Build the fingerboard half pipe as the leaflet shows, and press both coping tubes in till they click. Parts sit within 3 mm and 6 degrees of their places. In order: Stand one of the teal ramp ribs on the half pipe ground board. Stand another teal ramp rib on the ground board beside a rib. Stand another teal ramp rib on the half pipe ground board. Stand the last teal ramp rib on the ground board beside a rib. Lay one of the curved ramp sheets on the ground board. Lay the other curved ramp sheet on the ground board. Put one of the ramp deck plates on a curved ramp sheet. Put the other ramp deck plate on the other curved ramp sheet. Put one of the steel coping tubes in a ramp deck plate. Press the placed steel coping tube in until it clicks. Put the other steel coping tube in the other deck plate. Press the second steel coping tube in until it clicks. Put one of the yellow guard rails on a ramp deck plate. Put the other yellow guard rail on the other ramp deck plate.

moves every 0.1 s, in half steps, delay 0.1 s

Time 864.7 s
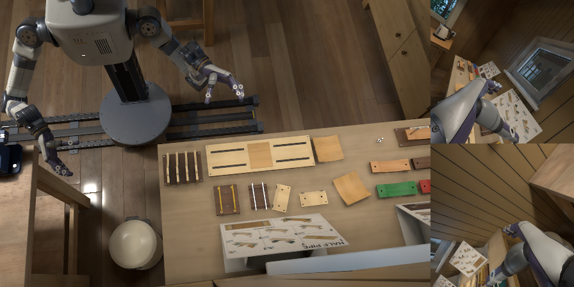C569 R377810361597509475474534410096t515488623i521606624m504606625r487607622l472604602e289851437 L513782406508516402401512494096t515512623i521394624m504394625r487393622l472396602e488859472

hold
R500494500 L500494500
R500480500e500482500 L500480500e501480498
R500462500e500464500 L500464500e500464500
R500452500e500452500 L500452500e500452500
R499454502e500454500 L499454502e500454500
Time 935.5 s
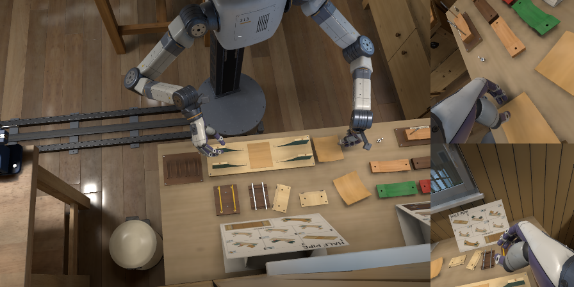C569 R509809371576561475470498405018t515530624i521563625m504563625r487564621l473566609e427829450 L647867397455589493412455486022t515472625i523435626m506435625r490460566l479461560e655815480

R416452472502514501500
R431460477502512501500
R450470482502508501500
R466480488502506501500e487482503
R483490496e492490504
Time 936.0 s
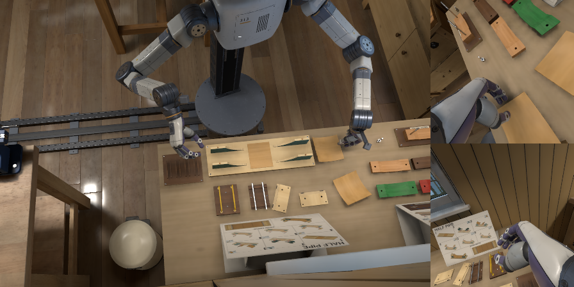C569 R491799365572562469461500408018t515530624i521563625m504563625r487564621l473566609e421821452 L647867397455589493412455486022t515472625i523435626m506435625r490460566l479461560e655815480

R491496498500502500500e496496502
Re499500502 L500500500
hold
hold
hold
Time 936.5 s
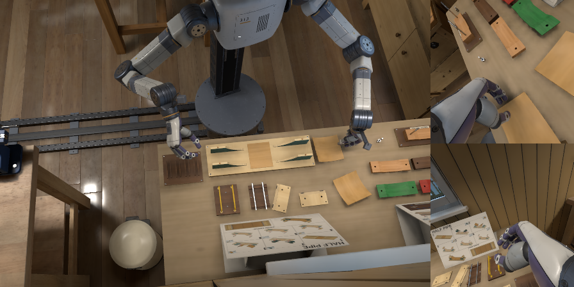C569 R489798364572562468460500408018t515530624i521563625m504563625r487564621l473566609e420820452 L647867397455589493412455486022t515472625i523435626m506435625r490460566l479461560e655815480

hold
L500506500
L500514500
L500526500
L499534502
L497536500500498500500
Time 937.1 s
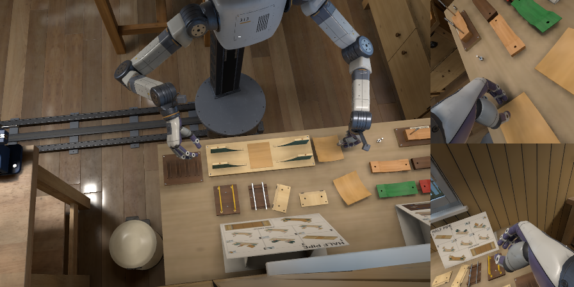C569 R489798365572562468460500408018t515530624i521563625m504563625r487564621l473566609e420820452 L647871397455589493412455486022t515472625i523435626m506435625r490460566l479461560e654816480

L494532501
L488524498
L481514497e497502495
L477506496
L477506496i501498500
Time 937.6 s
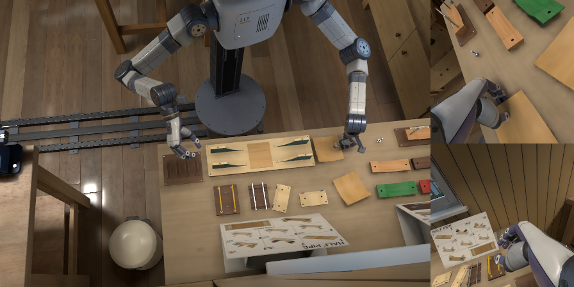C569 R489798365572562468460500408018t515530624i521563625m504563625r487564621l473566609e420820452 L645876397456589492412455485020t515472625i523437625m506435625r490460566l479461560e653818480

L481506497i501497500m500499500
L488504498t500493499i501503500m500504500
L494502501t500493500i500503501
L499500502m500504501
L504496501t500496500i500504500m500505500
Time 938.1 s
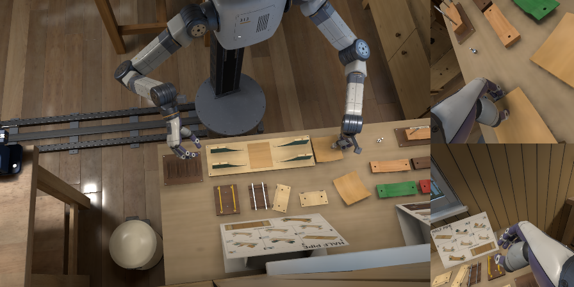C569 R489798365572562468460500408018t515530624i521563625m504563625r487564621l473566609e420820452 L642877396456589492412455485012t515466624i524439625m506439625r490460566l479461560e652819479

L507492501t500495500i500505500m500505500
L507488501t500495500i500506500m500506500
L507488501t501500500i499500500m500505500
L509488502t501496499i499502499m500501499
L509490502t501492497i499503499m500502498r500500499l500500499
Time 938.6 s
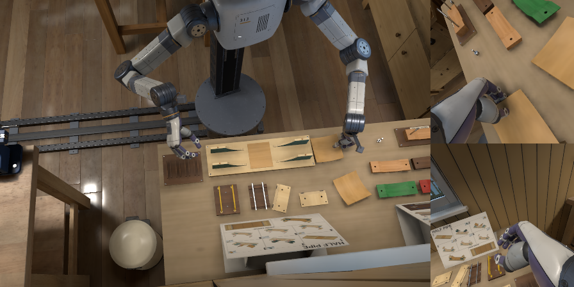C569 R489798365572562468460500408018t515530624i521563625m504563625r487564621l473566609e420820452 L643874396455589492412455485005t515464625i523443626m506445626r490460566l479461560e653818479

L507492501t501487496i499505498m500503497r500500497l500500497
L503494500t501488496i499506498m500505497l501500497
Lm499506497r500500497
L500498500t500491497r500500497l501499498
Ll501500498
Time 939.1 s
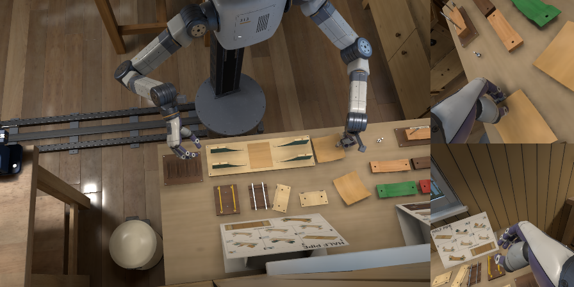C569 R489798364572562468460500408018t515530624i521563625m504563625r487564621l473566609e420820452 L644873397455589492412455485001t515460624i523445625m506444625r490460563l479461557e653817479

Lr500500497l500500498
Lt501491497r500500497l500500498
hold
Lr500499497l500499498
L500498500
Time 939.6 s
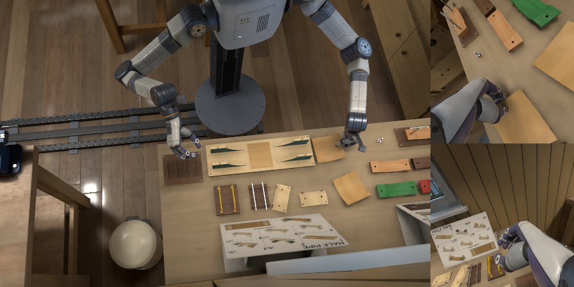C569 R489798364572562468460500408018t515530624i521563625m504563625r487564621l473566609e420820452 L644873397455589492412455485001t515460624i523445625m506444625r490460559l479460554e653817479

L500492500
L497476500r499499499l500499498
L490460500
L477442496501502498500
L458428494r500499499
